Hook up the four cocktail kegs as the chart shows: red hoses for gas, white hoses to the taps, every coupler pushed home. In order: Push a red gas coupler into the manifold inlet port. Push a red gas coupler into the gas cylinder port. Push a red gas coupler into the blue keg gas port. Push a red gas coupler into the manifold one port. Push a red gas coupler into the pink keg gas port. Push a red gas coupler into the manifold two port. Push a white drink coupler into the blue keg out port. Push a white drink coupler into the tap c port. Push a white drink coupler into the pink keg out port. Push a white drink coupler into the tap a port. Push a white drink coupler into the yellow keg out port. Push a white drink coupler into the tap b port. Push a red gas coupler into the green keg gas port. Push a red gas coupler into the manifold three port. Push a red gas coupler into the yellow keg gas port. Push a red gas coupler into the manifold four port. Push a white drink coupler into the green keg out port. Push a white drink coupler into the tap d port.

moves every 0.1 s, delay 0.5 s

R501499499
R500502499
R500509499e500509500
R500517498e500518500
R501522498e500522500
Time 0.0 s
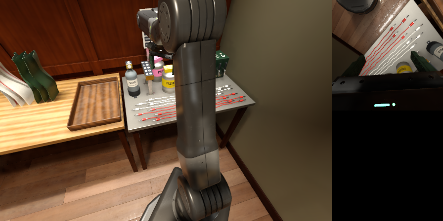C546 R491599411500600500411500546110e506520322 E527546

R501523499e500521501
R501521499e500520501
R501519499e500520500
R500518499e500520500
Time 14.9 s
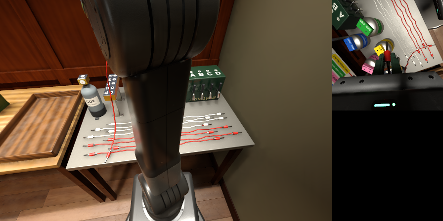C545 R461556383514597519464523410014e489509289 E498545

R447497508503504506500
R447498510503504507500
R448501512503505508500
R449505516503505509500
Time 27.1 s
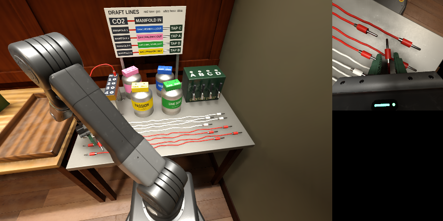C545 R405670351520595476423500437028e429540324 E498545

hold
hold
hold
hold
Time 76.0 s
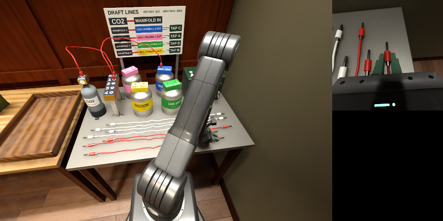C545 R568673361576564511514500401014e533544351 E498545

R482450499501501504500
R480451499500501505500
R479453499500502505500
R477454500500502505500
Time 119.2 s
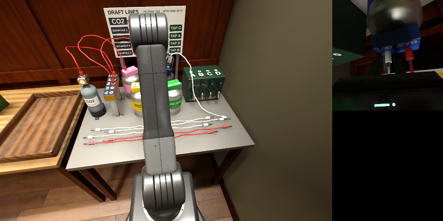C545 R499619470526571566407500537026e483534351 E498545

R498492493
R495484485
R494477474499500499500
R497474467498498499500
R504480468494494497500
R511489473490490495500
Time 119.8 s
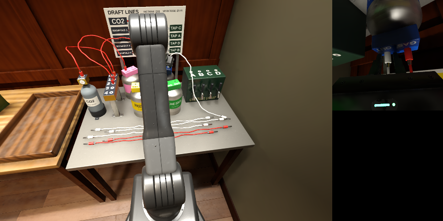C545 R499619469526571566407500537026e483533350 E498545

R517497477488488495500
R522502478488487495495
R525505480488488495500
R526508481487488495500
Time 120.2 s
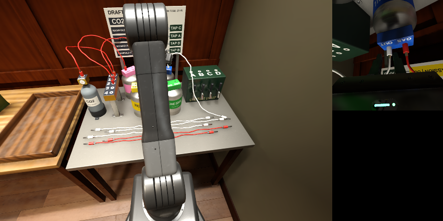C545 R497610460526571565407501536026e483526341 E498545

R527510481487488494500
R528512480488488494500
R528513481488488494500
R528515481488488494500
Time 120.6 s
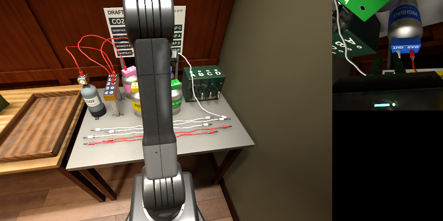C545 R505609448521580556402514515026e488521333 E498545

R527516481488488495500
R526516481488488495500
R526517481488488494500
R526518481488488494500
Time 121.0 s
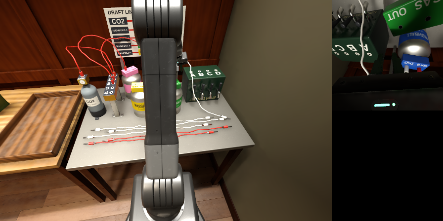C545 R516613441519587545403523496021e491521333 E498545

R526518481488488494500
R525519481488488494500
R525519481488488495500
R525519480488488495500
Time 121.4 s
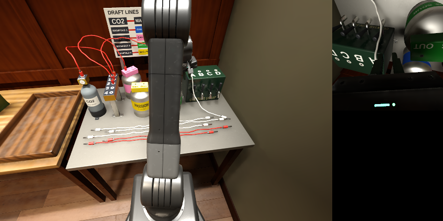C545 R529621432519593530409528471021e497523336 E498545

R524520480488488494500
R524520480488488494500
R525519481488488494500
R525519481489488494500
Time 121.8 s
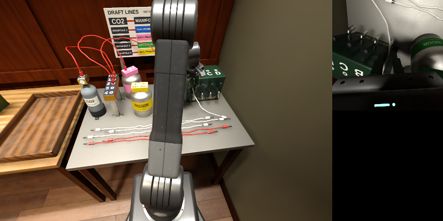C545 R541630424523596517419528449021e502526341 E498545

R524520482489488495500
R524521484488488494500
R524522488488488494500
R524523491488488494500
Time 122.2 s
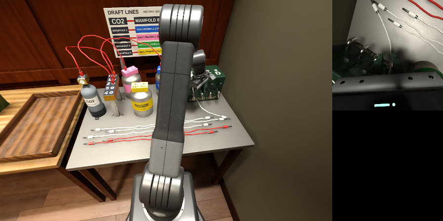C545 R552639415528596503432522430021e506530345 E498545

R524524494488488494500
R523525496489488495500
R523524496493492496500
R522522495497496498500
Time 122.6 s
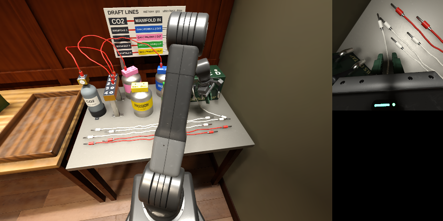C545 R563649408537593492449513415021e511536351 E498545

R513513496
R504504498
hold
hold
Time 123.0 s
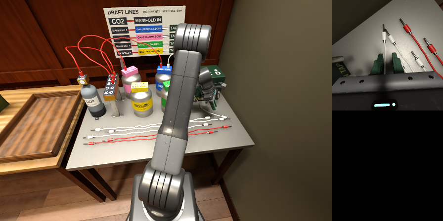C545 R574660406546587484465501406021e517545359 E498545

hold
hold
R499498499
hold
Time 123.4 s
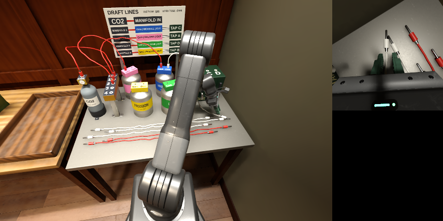C545 R579665405547587484467500406021e519547361 E498545

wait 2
R513504494500502500493
R526509489500503499500
R529512488500504499500
R525511490500503500500
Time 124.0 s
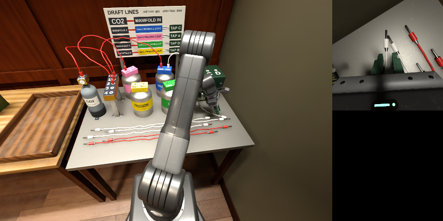C545 R579665405547587484467500406021e519547361 E498545

R520510492500502500500
R515509493
R510508494500501499500
R507508495
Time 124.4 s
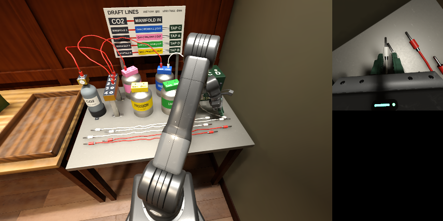C545 R588668402547587481463500407017e525550361 E498545

R504506497
R502504497500500500492
R501504498501500500492
R501504498501500500492
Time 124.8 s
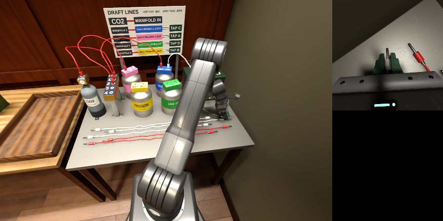C545 R595672399546586480461500408016e531554362 E498545

hold
R501504499500500500500
hold
hold
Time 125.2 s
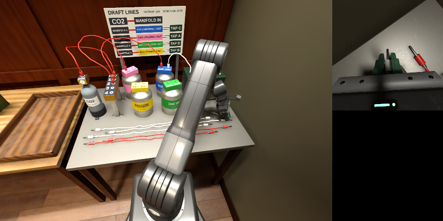C545 R596673399546586480461500408015e532555362 E498545

R501504499501500500510
R501504499501500500506
hold
R501504498500500500500
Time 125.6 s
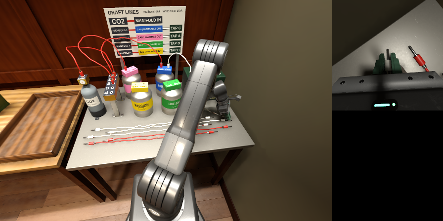C545 R596673399546586480461500408015e532554362 E498545

hold
R499504499
hold
hold
hold
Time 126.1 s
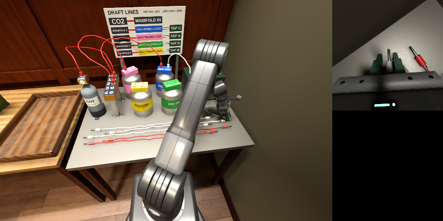C545 R596673399546587480461500408025e532554362 E498545

hold
R495494500
R491485502
R484482506
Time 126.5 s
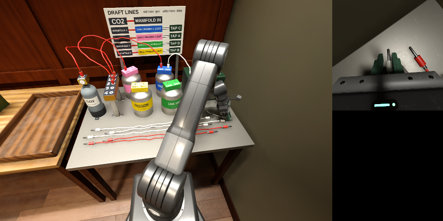C545 R596673399546586480461500408021e532555362 E498545

R479486509
R477489511
R479491510
R487494505
R495497501
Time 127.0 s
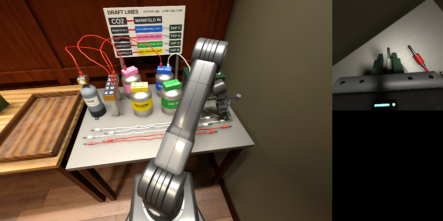C545 R595670399546586480461500408021e530552361 E498545

hold
hold
R511504493500500500493
R522509487
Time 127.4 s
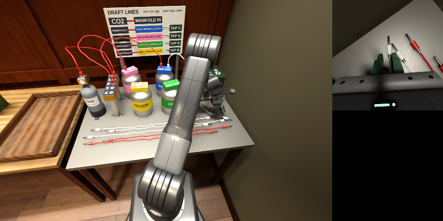C545 R585665404546586481461500408021e523549361 E498545

R524512486500501500500
R520512488
R516510491
R512508493
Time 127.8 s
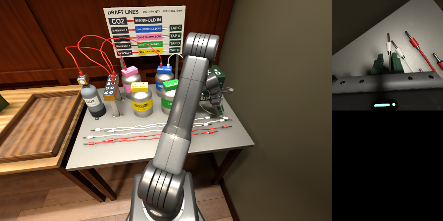C545 R586665403546586480461500408021e524550361 E498545

R508508494
R506507496
R503503497
hold
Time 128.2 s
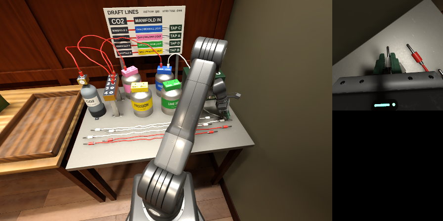C545 R596671398546587480460500408014e531553361 E498545

R499499499
R499499500500500500486
hold
hold
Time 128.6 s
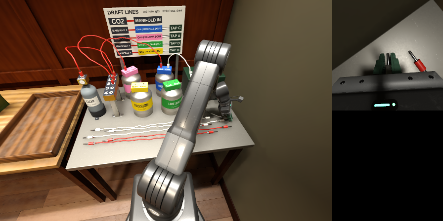C545 R599674397546587480460500408014e533555361 E498545

hold
hold
hold
hold
hold
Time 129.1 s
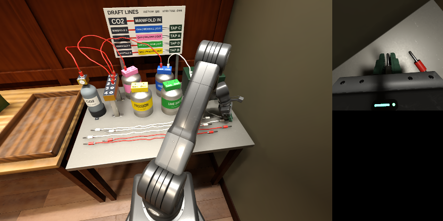C545 R599674397546587480460500408014e533555361 E498545

R501496502
R502493505
R502496506
R502500507
R502503505
R501503502501500500516
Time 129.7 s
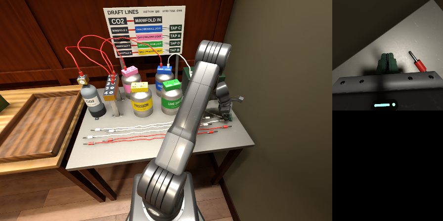C545 R599673397546587480460500408005e533555361 E498545

hold
hold
hold
hold
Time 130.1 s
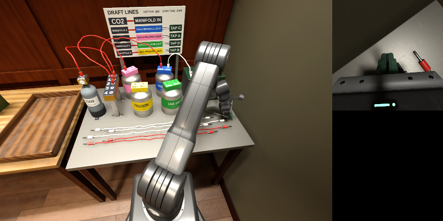C545 R600673400546587480460500408005e534557362 E498545

hold
hold
hold
R494490501
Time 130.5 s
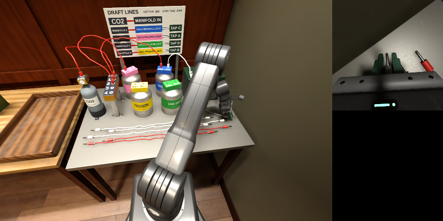C545 R600674400546587480460500408021e534557362 E498545

R488481504
R478481508500497500500
R469487511500494500500
R466489511500494500500
R469490510500494500500
R481494505
hold
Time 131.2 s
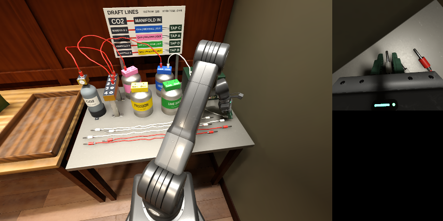C545 R597669402546587481461500408021e529553361 E498545

R499500499
hold
R501500499
R510507496500498500500
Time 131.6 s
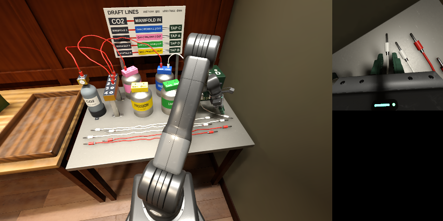C545 R584665406548587485469500405021e522548361 E498545

R519514493500496500500
R519516493500496500500
R514514494
R508512496500499499500
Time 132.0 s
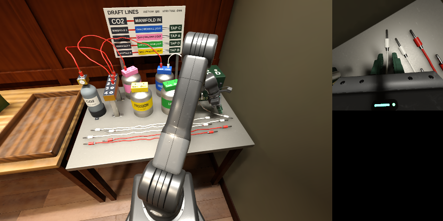C545 R583665407547587485469500405021e522549361 E498545

R505509497
R503505498
hold
hold
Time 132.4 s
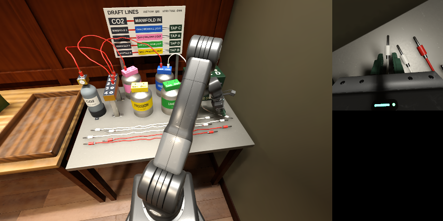C545 R590671404548587487474500404021e527553362 E498545

R499500499500500500479
hold
hold
hold
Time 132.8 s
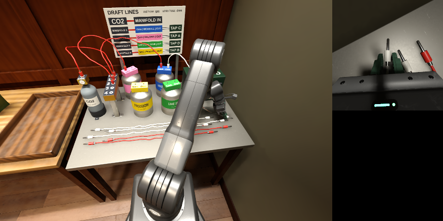C545 R593674404548586487474500403021e529555363 E498545

hold
hold
R499485500
R497470502501500501500
R492459506504502503500
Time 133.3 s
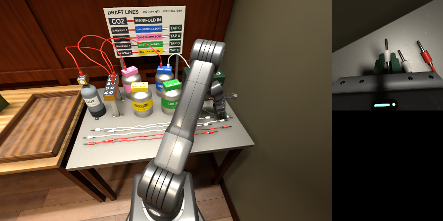C545 R593674404548587487474500403015e529554363 E498545

R488456509507505506500
R485458513509507509500
R483461515511509510500
R481465517511509510500
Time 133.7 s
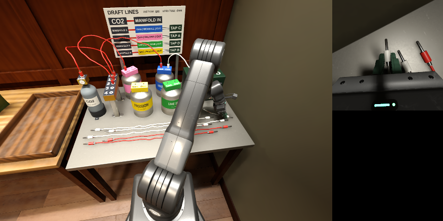C545 R592670404548587487474500403015e527551360 E498545

R480467517511508511500
R480469518512509511500
R479470518512509511500
R478471518512508511500
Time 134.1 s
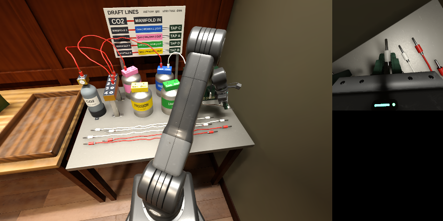C545 R587652409538592494466508406015e523540352 E498545

R479471518512509511500
R479472518512509511500
R479472518512508510500
R479473517512508510500
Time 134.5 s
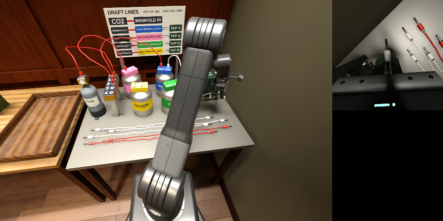C545 R579638417523597507451518414015e519534347 E498545

R480473517512509511500
R480475516512509511500
R481474516512508510500
R481475517512508511500
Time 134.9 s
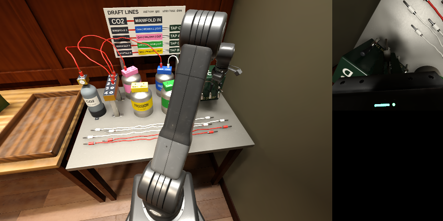C545 R569626425509597522437523426015e517530342 E498545

R482476517512509511500
R484477517512509511500
R486478517512508510500
R489480518512508510500
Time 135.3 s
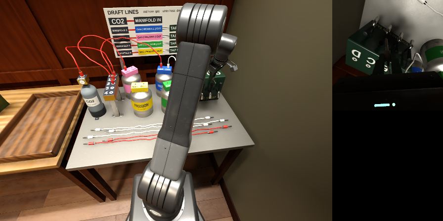C545 R561615433498592539424524439015e514526337 E498545

R492483519512509511500
R499488521512509511500
R506492523512508510500
R513499525512508510500
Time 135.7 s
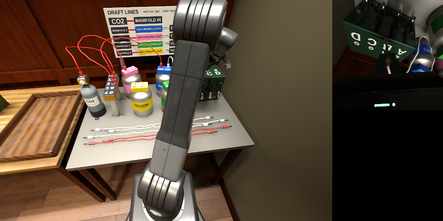C545 R554604442490582556413521454015e513524334 E498545

R520505527512509510500
R524513525512509510500
R524518521511507509500
R517522514507504505500
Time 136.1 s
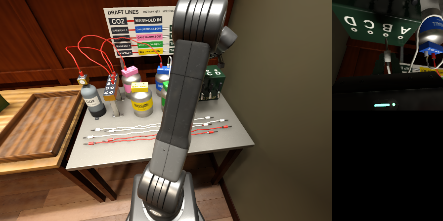C545 R552598451487569571406513470015e514525335 E498545

R509521508
R502512503
R500503500
R499499498
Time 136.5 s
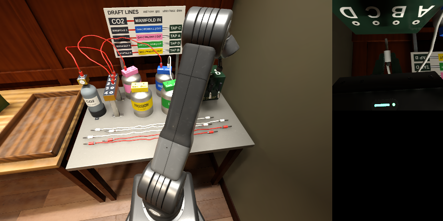C545 R561603463487554583401502484015e523533343 E498545

hold
R499499499
hold
hold
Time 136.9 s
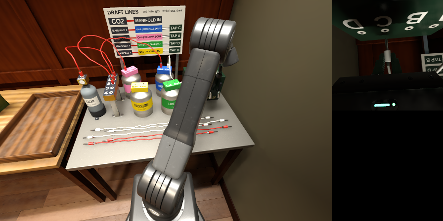C545 R565610466488550586401500486015e525536346 E498545

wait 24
R499505500
R499510501
R500510501
R500507500
R499505499501500501500
